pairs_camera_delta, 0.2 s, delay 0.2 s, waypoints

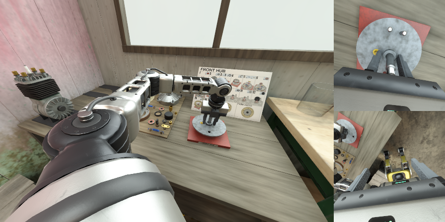R 246 -81 48, 0 82 57, 51 49 -71, 110. L 223 58 589, 3 74 67, 97 14 -19, 42. Base. Head 60 35. Camera 449, 0 -82 -57

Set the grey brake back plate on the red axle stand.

R: position x=+0 y=+0 z=+0 | L: position x=+0 y=-23 z=-16 rotation rx=-0.3 ry=-0.2 rz=-0.5 | base forward=+0 left=+0 turn_left=+0.0 | head pan=-0.1 tilt=+0.0
